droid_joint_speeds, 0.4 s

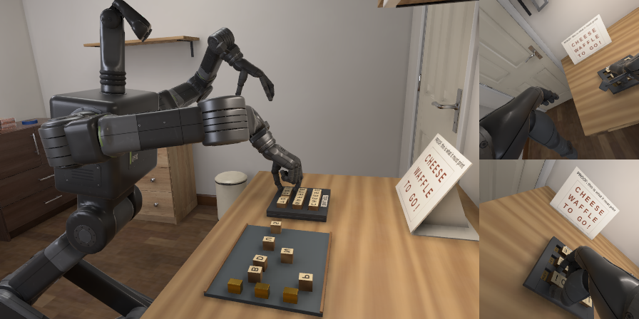R joints 105 0 -102 92 -121 87 -75, 506 92 39, 0 0 -100, 98 -18 0, 15, tips 15 25 124, 15 68 125, 7 43 71, -10 40 64, -21 39 58. L joints 125 76 -71 123 93 -99 47, 390 320 282, 0 0 -100, -100 0 0, 96, tips 15 12 123, 21 -106 124, 4 -106 125, -13 -107 122, -28 -104 102. Torso joints 191. Base. Camera 508 -850 406, -14 95 -28, 99 14 -5

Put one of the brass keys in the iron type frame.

[0.04, 0.01, 0.03, 0.01, 0.04, 0.02, -0.03, 0.83, 0.000, -0.002, 0.000, 0.000, 0.000, 0.000, 0.000, 0.001, 0.003, 0.000, 0.000, 0.000, 0.000, 0.000, 0.000, 0.00, 0.00, 0.00, 0.00, 0.00, 0.00, 0.00, 0.00, 0.000, 0.000, 0.000, 0.000, 0.000, 0.000, 0.000, 0.000, 0.000, 0.000, 0.000, 0.000, 0.000, 0.000, 0.000, 0.000, 0.000, 0.000, 0.000]
